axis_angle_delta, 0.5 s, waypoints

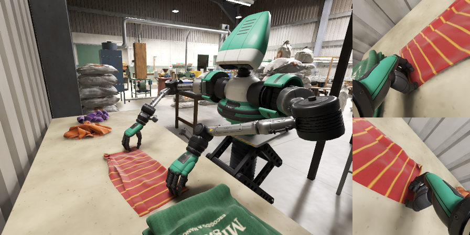R 563 -240 835, 1 0 -100, 99 15 1, 32, tips 15 23 124, 21 69 125, 4 70 125, -12 70 122, -28 73 109. L 501 143 836, 1 0 -100, -99 -16 -1, 33, tips 14 -22 125, 21 -71 126, 4 -71 125, -13 -70 122, -28 -73 109. Base. Camera 771 614 1268, -46 -84 -29, -88 48 1

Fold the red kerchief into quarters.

right position: 0.0 0.0 -0.3; rotation: 0.13 0.94 -0.33 0.2; gripper: 1.7; thumb: 0.0 0.8 0.0; index: 0.0 -0.9 0.0; middle: 0.0 -0.7 0.0; ring: 0.0 -1.1 0.0; little: 0.1 -1.1 0.0
left position: 0.0 0.1 -0.4; rotation: -0.14 0.88 0.46 0.3; gripper: 1.6; thumb: 0.0 -0.9 0.0; index: 0.0 1.1 0.0; middle: 0.0 1.0 0.0; ring: 0.0 1.2 0.0; little: 0.0 1.0 0.0
base: 0.0 0.0 0.0
